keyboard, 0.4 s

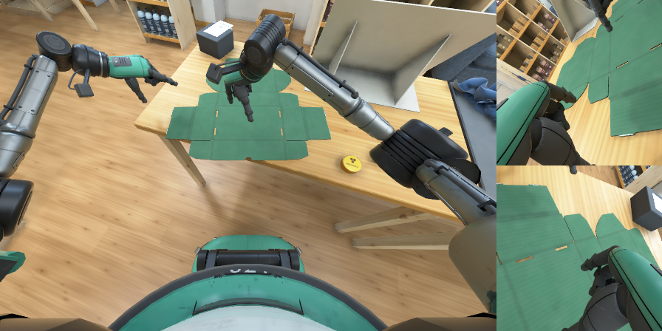R -25 374 379, 9 99 -12, -57 15 81, 65, tips 15 -8 124, 16 101 125, 6 44 74, -10 40 66, -21 39 60. L -292 379 458, 17 95 25, -89 25 -37, 72, tips 15 12 123, 16 -106 124, 6 -44 75, -10 -40 66, -21 -39 59. Base. Head 0 50. Camera 458, 0 90 44, 100 0 0

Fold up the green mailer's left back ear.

R> x1 L> d72 r24 w34 i3 e6 j7
